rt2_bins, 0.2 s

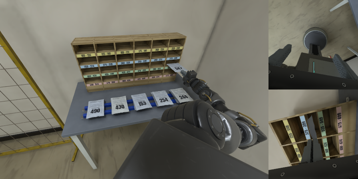R 199 -904 969, 72 -70 0, 0 0 -100, 3. L 299 120 1289, 0 0 -100, 0 -100 0, 110. Base. Head -57 39. Camera 97 -71 1402, 43 -65 -63, -83 -55 0

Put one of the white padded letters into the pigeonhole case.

0 151 106 124 128 128 128 254 128 128 128 128 128 128 0 128 128 128 128 128
